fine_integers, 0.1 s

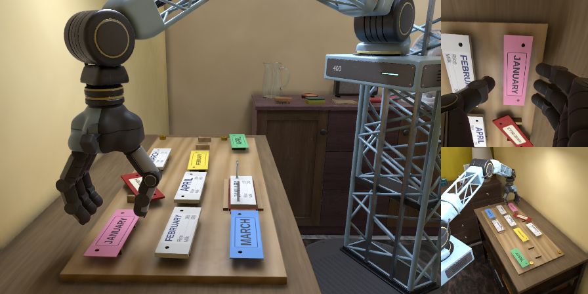R 933 263 88, 0 -1 -100, 88 -47 0, 66, tips 0 -46 176, 30 43 178, 0 44 178, -30 43 178. Base. Camera 1015 879 367, -40 -87 -28, -91 42 0
93267,26273,8752,26840,16116,-148,6575,0,-4551,17564,3034,4285,17773,0,4354,17777,-3034,4348,17777,0,0,0

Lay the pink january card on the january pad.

93748,26442,7254,26819,16102,20,6633,0,-4621,17568,3034,4320,17778,0,4389,17782,-3034,4383,17782,5,0,6
